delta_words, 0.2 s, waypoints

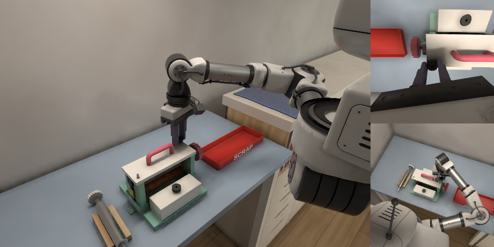R -19 400 601, 0 100 0, -58 0 -82, 25. Base. Camera 555, 0 50 87, 100 0 0

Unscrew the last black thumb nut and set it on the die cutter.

R left 1 up 1 ccw 23 close 25 B500500500
